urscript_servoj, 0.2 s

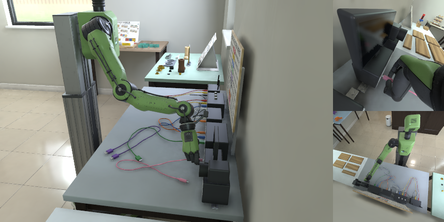R joints 28 33 55 -69 88, 547 -545 32, 26 9 -96, -8 -99 -11, 0, tips 17 36 105, 19 56 108, 7 45 62, -10 43 55. Torso joints 763. Base. Camera 451 -1449 663, -3 91 -41, 100 4 0
servoj([0.4871, 0.5748, 0.9517, -1.2104, 1.5352])
rq_move(255)
set_thumb([0.017, 0.036, 0.105])
set_index([0.019, 0.056, 0.108])
set_middle([0.007, 0.045, 0.062])
set_ring([-0.010, 0.043, 0.055])
set_torso([0.763])
set_base([0.000, 0.000, 0.0000])

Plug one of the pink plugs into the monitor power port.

servoj([0.4940, 0.5709, 0.9494, -1.2084, 1.5307])
set_thumb([0.021, 0.053, 0.096])
set_index([0.023, 0.038, 0.095])
set_middle([0.007, 0.045, 0.063])
set_base([0.000, 0.000, 0.0004])
